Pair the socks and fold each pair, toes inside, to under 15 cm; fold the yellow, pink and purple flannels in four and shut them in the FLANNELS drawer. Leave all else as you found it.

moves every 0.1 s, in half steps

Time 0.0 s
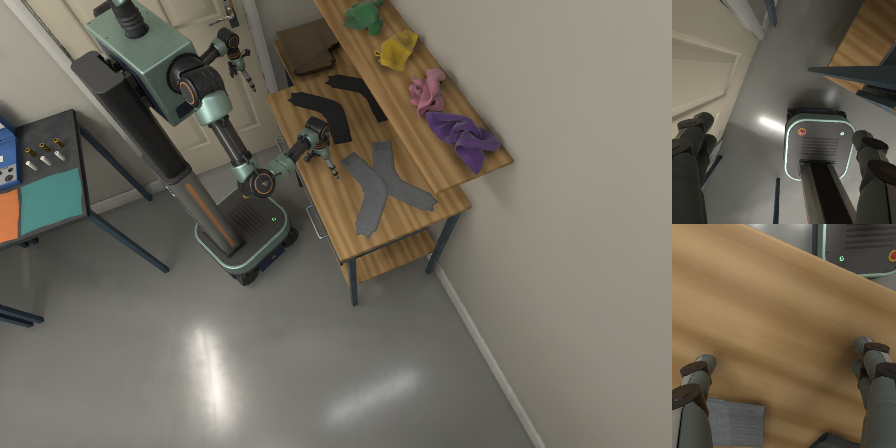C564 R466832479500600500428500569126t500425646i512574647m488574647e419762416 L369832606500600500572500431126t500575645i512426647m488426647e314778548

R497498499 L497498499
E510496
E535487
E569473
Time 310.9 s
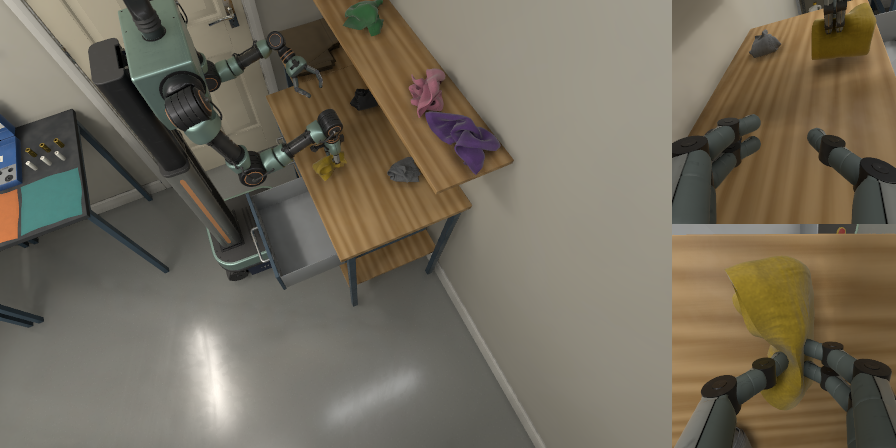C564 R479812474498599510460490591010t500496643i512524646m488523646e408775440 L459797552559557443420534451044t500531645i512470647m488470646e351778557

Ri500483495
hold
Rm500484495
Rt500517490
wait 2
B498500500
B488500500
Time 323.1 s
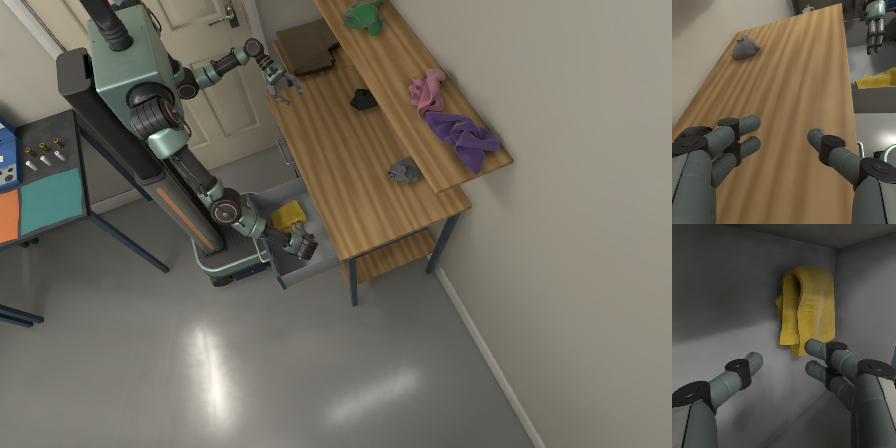C564 R440862417477576560472435571040t500471645i512527646m488528646e395765398 L437797543559557443420534451044t500531645i512470647m488470646e329778549

hold
R494496510491498496500t500498500i500503500m500502500
R488492525484496492500
R482488536482496491500
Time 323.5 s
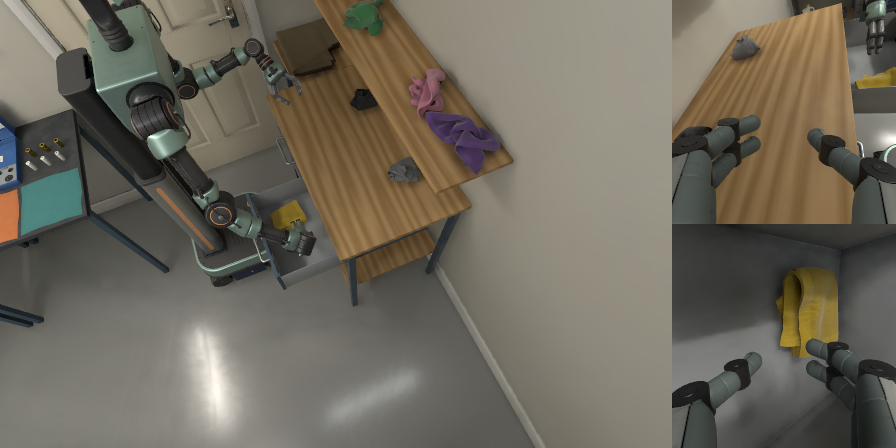C564 R439862419478581555470441575042t500470645i512529646m488529646e388767395 L437798543559558443420534451044t500531645i512470647m488470646e329778549

R480486540478496489500
R478486547475496486500
R478484552473494485500
R479484550473494485500
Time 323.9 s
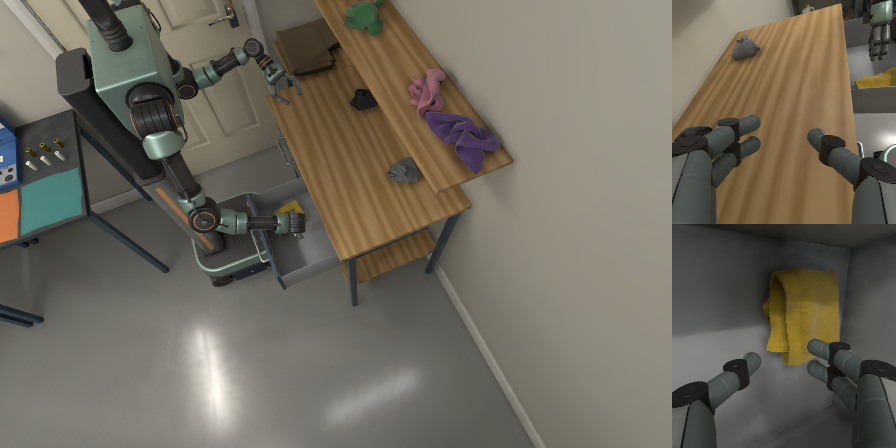C564 R435859428484590539462457582044t500469645i512530646m488530646e375769393 L437797543559557443420534451044t500531645i512470647m488470646e329778549

R478496552473494485500
R475510553473494487500
R475518555475492488500
R475520555475492488500
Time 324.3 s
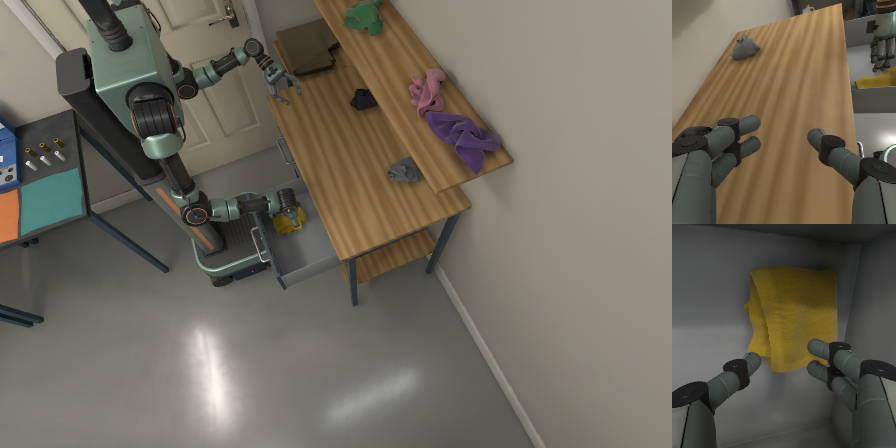C564 R430861439492598521455478587044t500469645i512530646m488530646e365775404 L437797543559557443420534451044t500531645i512470647m488470646e329778549

R473520552473492487500
R474518550475492488500
R482522536481494493500
R490528515489496496500
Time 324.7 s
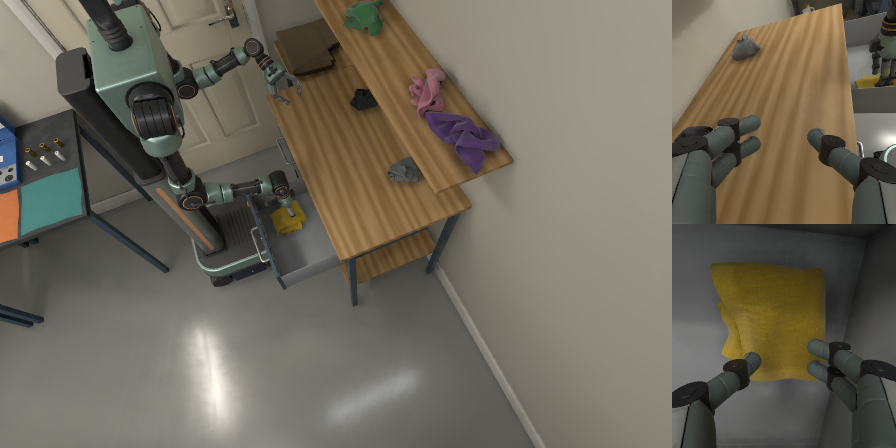C564 R426866448499600504450496586044t500469645i512530646m488530646e357778420 L437797543559557443420534451044t500531645i512470647m488470646e329778549

R496532505
R497532503496498499500
R497524503
R497518501
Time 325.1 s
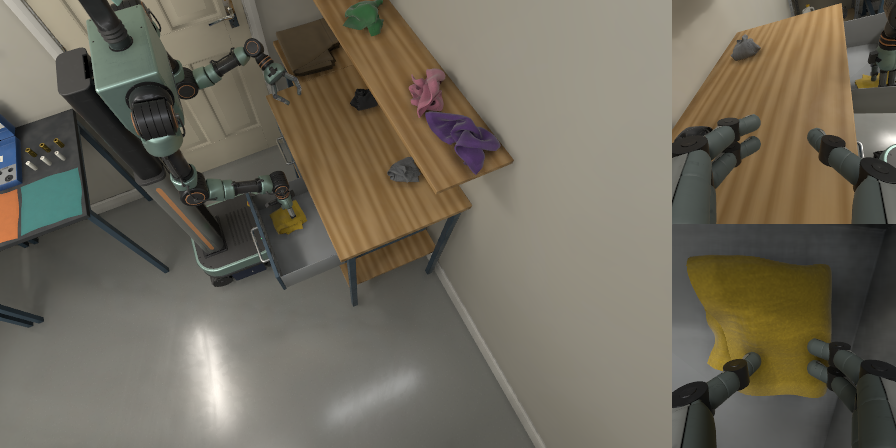C564 R425872449500600500449500586044t500469645i512530646m488530646e358778424 L437797543559557443420534451044t500531645i512470647m488470646e329778549

R498514499
R498512499
R498512499
R498514499
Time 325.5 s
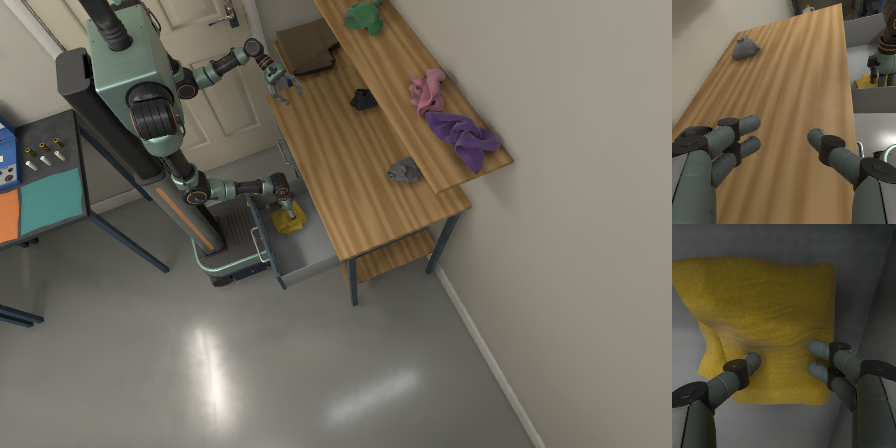C564 R425875449500600500448500586044t500469645i512530646m488530646e360779425 L437797543559557443420534451044t500531645i512470647m488470646e329778549

hold
R498504499i500500501m500500501
Rt500499501
Ri500501501m500501501
Rt500502501i500497501m500497501
R499504497t500505500i500495500m500495500
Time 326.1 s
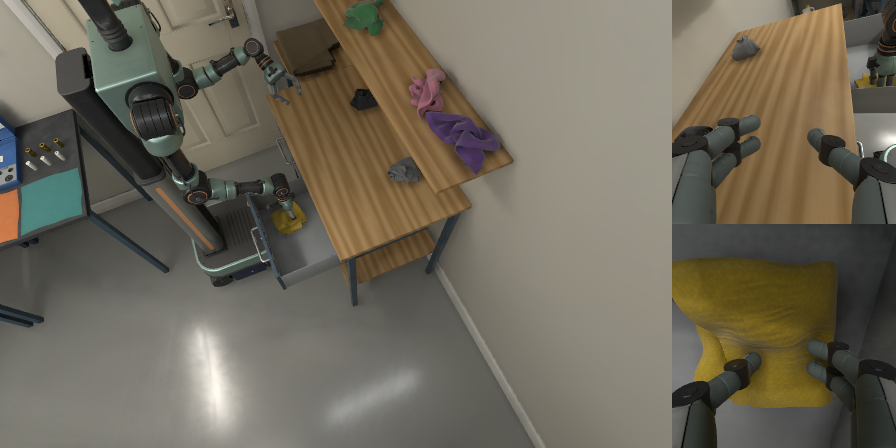C564 R425876449500600500448500586042t500470646i512529647m488529647e360779425 L437797543559557443420534451044t500531645i512470647m488470646e329778549

R499506497t500505500i500495500m500495500
Rt500506500i500494500m500494500
Rt500506500
Rt500506500i500494500m500495500
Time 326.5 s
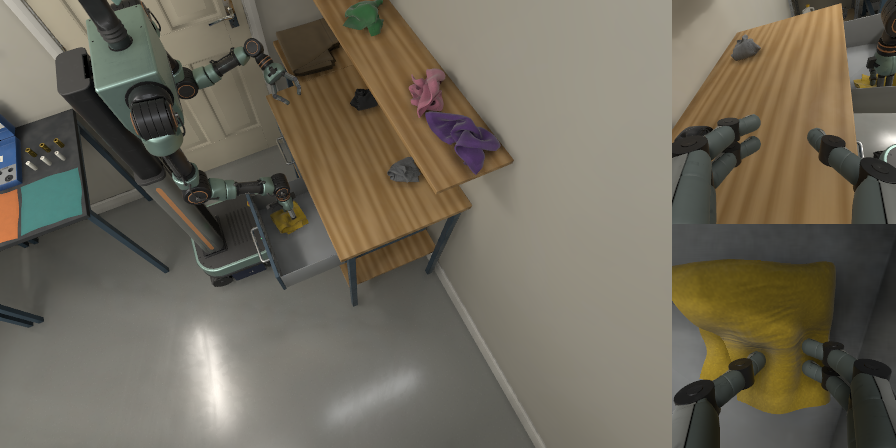C564 R425876449500600501448499586033t500474646i512525647m488525647e361779425 L437797543559557443420534451044t500531645i512470647m488470646e329778549

Rt500507500i500494500m500494500
Rt500502499i500494499
Ri500493499m500494499
Ri500493499m500493499
hold
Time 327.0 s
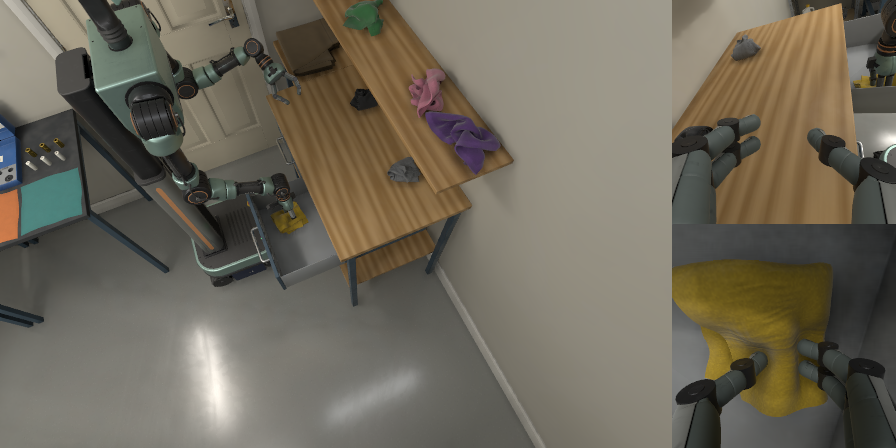C564 R425876450500600501448499586028t500475646i512520647m488520647e360779425 L437797543559557443420534451044t500531645i512470647m488470646e329778549

Rt500501500i500494500
Rt500501500i500494500m500495500
Ri500494500m500495500
Ri500493499m500494500
Ri500497499m500493500
Rm500493499
Rt500505499i500495498m500496498
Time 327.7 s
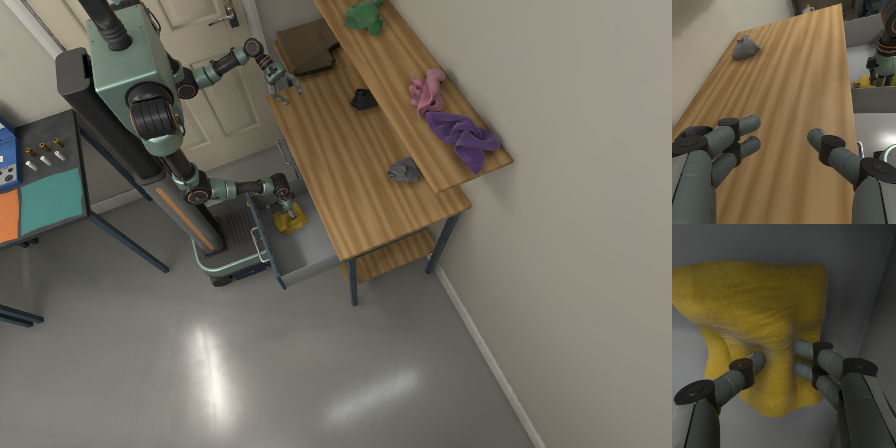C564 R425876450500600501449499586025t500474646i512516647m488516648e360779425 L437797543559557443420534451044t500531645i512470647m488470646e329778549

Rt500513496i500488496m500490496
Rt500522492i500482493m500484493
Rt500524490i500481492m500482492
hold
Rm500485494
